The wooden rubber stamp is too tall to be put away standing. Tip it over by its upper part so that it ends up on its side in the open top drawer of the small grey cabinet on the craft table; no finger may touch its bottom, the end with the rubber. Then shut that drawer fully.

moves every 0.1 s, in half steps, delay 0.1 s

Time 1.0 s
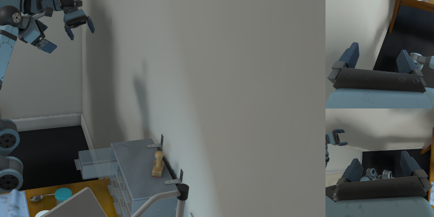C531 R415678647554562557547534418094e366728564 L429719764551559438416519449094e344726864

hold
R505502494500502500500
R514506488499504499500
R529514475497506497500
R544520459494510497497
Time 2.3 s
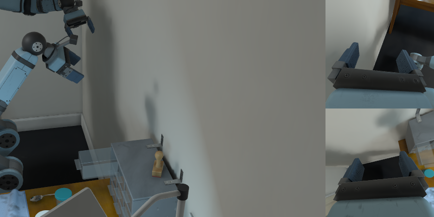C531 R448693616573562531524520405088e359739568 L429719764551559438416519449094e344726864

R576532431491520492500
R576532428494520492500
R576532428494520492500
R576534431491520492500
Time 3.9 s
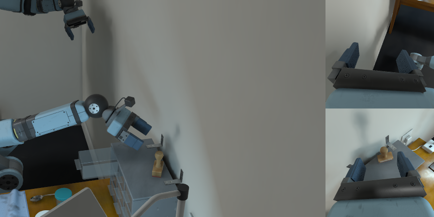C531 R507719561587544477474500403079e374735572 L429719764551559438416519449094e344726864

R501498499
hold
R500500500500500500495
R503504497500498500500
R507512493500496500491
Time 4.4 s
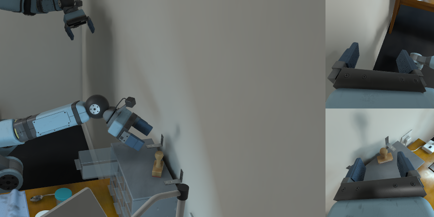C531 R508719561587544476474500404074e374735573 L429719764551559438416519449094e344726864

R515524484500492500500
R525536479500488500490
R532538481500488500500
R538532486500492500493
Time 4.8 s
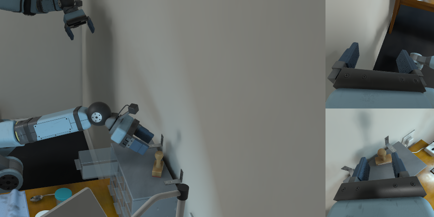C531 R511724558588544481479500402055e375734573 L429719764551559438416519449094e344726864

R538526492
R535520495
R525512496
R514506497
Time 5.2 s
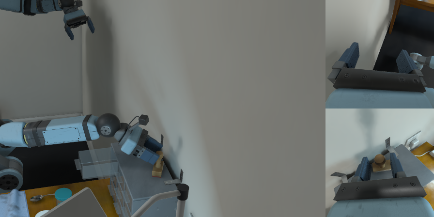C531 R519730555588544485483500401048e382733577 L429719764551559438416519449094e344726864

R506504497
R503500500500500500497
hold
hold
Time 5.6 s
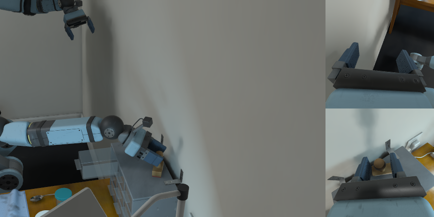C531 R521731555589544485483500401048e384733578 L429719764551559438416519449094e344726864

R499502499500500500476
hold
R500500500
hold
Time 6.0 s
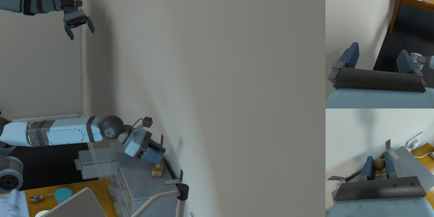C531 R521731555588544485483500401026e384733578 L429719764551559438416519449094e344726864

hold
R499494501
R494488503500500503500
R482480508500496511500
R471478514502492521500
R458480518504488534500
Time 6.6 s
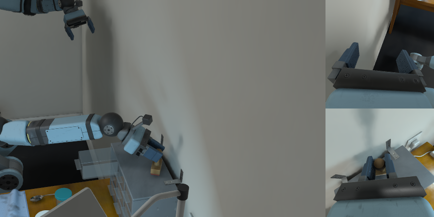C531 R519729556587547486484500401026e383732577 L430719764551559438416519449094e344726864

R447486524504484542500
R437492529504480548500
R432498529502480554500
R429500529499478557500e505464489
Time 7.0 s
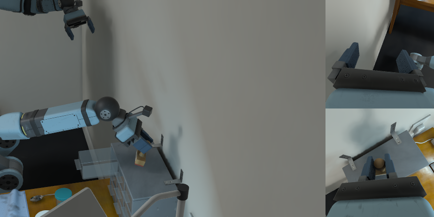C531 R508726561570571496495499400026e381723570 L429719764551559438416519449094e344726864

R427504531499478557500e510472495
R427510533497480555500e508476497
R427514531493480554500e510480498
R430522528492480553500
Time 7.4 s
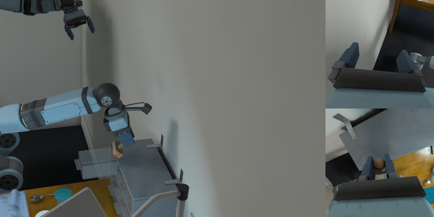C531 R492727568535594503512499401026e382716568 L429719764551559438416519449094e344726864

R434532526492482550500e503484497
R443540523491484544500e500474492
R451540520493486537500e497472489
R465532514495490526500e498482493
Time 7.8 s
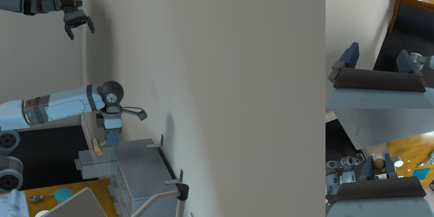C531 R478734573498600499526499403026e382712567 L429719764551559438416519449094e344726864

R480520506496494516500e500490497
R492510503
R497504500499500501500
R500500500
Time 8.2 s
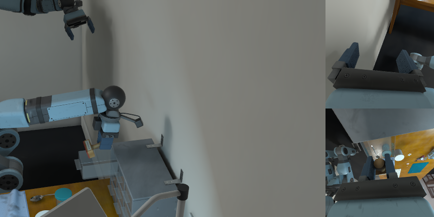C531 R473739575485599496531500405026e381709566 L429719764551559438416519449094e344726864

hold
hold
R500510500
R500524500
R500544500
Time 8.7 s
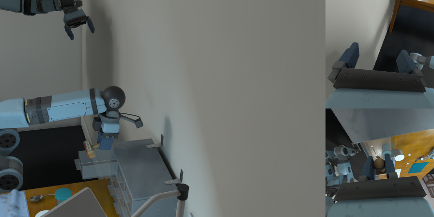C531 R473740575485599495531500405026e381710566 L429719764551559438416519449094e344726864

R500556500
R500556500
R500550500500500497500
R503540503502500489500
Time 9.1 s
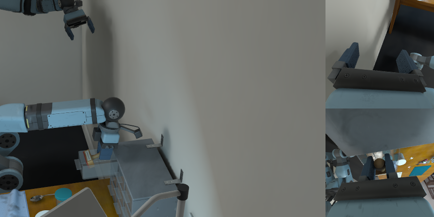C531 R473751575485599495531500405026e380712566 L429719764551559438416519449094e344726864

R506530503508500480500
R509524503509500473500
R511520502510500469500
R509514503509500473500
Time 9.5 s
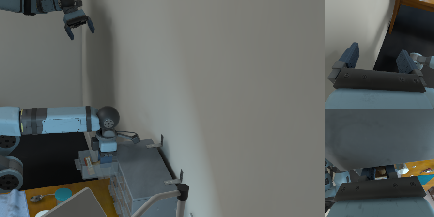C531 R474758576499600499531500405026e375712563 L429719764551559438416519449094e344726864

R504508501506500481516
hold
R503502500
hold
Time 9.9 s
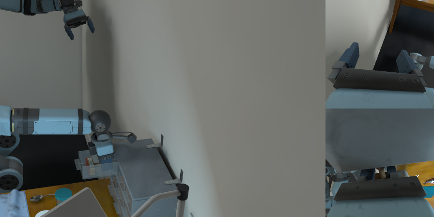C531 R475760576513599504531500405040e370708559 L429719764551559438416519449094e344726864

L500500500
hold
hold
R497490500
R496478499
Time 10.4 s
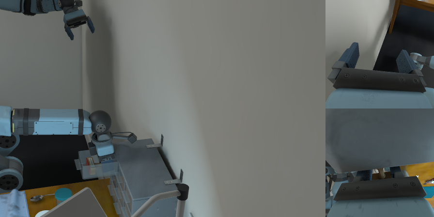C531 R475760576513599504531500405042e371708560 L429719764551559438416519449094e344726864

R491460497
R486446495500500500497
R471440490501500499500
R459446486501500496491
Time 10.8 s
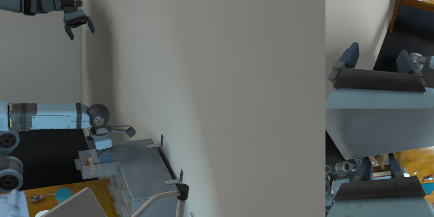C531 R473752576513599504531500405041e369702558 L429719764551559438416519449094e344726864

R450464486503500494500
R443482485503500491500e462342497
R437494479504500490491
R424500473507500487500
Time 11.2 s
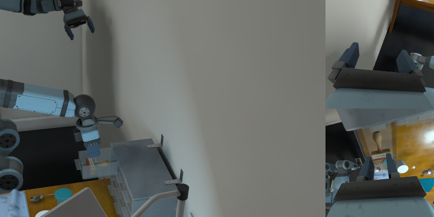C531 R463744573518598505531499405032e360671554 L429719765551559438416519449094e344726864

R420510471505500486493
R430526475505500483500
R450542483505500486500
R474554489504500490500
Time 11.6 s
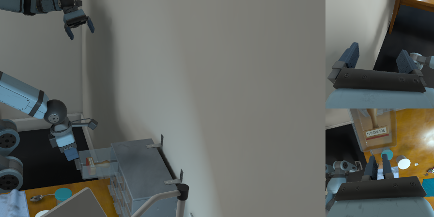C531 R446747567529595509530500405016e348651556 L429719765551559438416519449094e344726864

R490554496503500494500
R497542500
R500522500500498500497
R500510500500498500497
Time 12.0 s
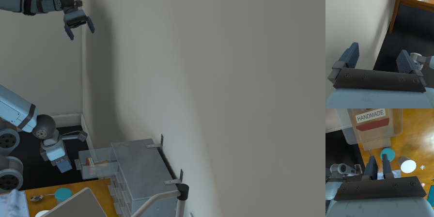C531 R443757566534593511530500405016e347653555 L429719764551559438416519449094e344726864

hold
hold
hold
hold
R506498503
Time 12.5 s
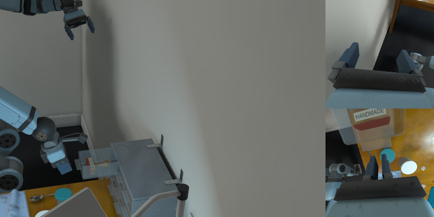C531 R443759566534593511531500405013e348654555 L429719765551559438416519449094e344726864

R513500504
R524500506
R536500512
R547502517
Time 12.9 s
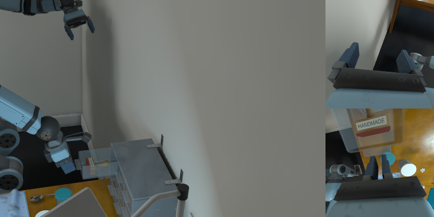C531 R447758567534593511531500405013e350656555 L429719765551559438416519449094e344726864

R559500519
R563500521
R564500522
R561500519
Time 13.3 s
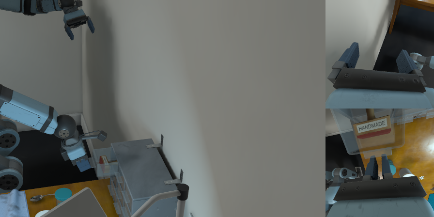C531 R460759571534593511531500405013e356667554 L429719764551559438416519449094e344726864

R557500518
R544500514
R531500510
R523498508
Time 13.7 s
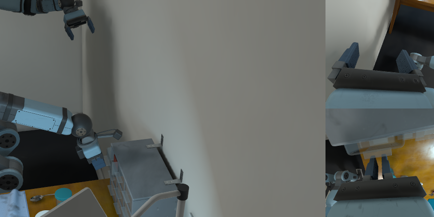C531 R471759575534593511531500405013e361682554 L429719764551559438416519449094e344726864

R517498508
R511500505
R507500501
R504500501
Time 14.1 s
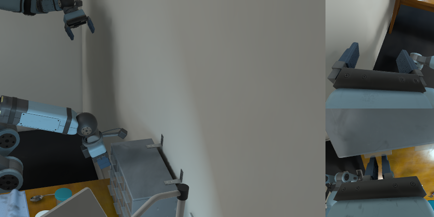C531 R474759576534593511531500405013e364688554 L429719764551559438416519449094e344726864

hold
hold
R491498497
R479492494500502500523
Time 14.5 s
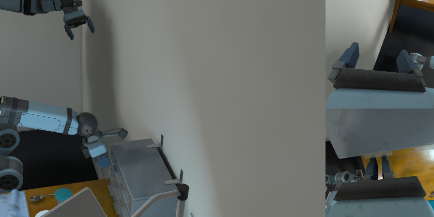C531 R474759576534593511531500405013e364688554 L429719764551559438416519449094e344726864

R457480487
R441464481500500500540
R433448478500498500540
R434442479500500500540
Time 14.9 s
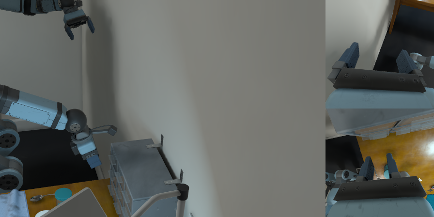C531 R464753573534593511531500405045e359673553 L429719764551559438416519449094e344726864

R451452485500500500540
R469470490501500501540
R486488495501500501525
hold
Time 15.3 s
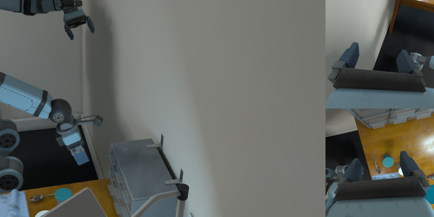C531 R454744570534593511530500405093e350656555 L429719765551559438416519449094e344726864

hold
hold
R500500500
hold
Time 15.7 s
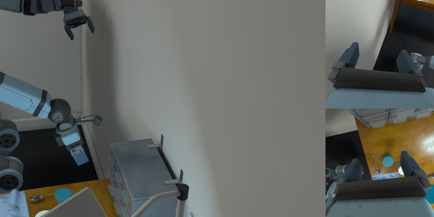C531 R454744570534593511530500405094e350655555 L429719764551559438416519449094e344726864

hold
hold
hold
hold
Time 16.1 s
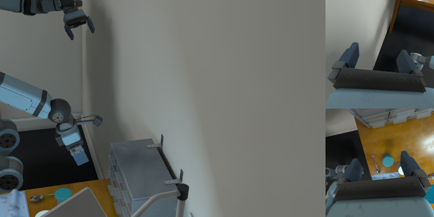C531 R454744570534593511530500405094e350655555 L429719764551559438416519449094e344726864

done
